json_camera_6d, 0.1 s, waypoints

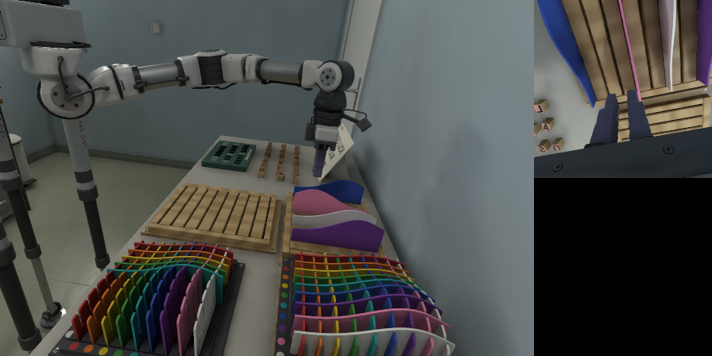R 126 -19 727, -10 90 43, -10 42 -90, 12. Base. Camera 397, 10 -90 -43
{"arm": {"position": [0.126, -0.019, 0.727], "rotation": [0.990, 0.134, -0.050, -0.102, 0.417, -0.903], "gripper": 0.012}, "base": [0.000, 0.000, 0.000]}

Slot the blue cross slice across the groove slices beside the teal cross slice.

{"arm": {"position": [0.167, -0.025, 0.771], "rotation": [0.990, 0.128, -0.057, -0.107, 0.426, -0.899], "gripper": 0.012}, "base": [0.000, 0.000, 0.001]}
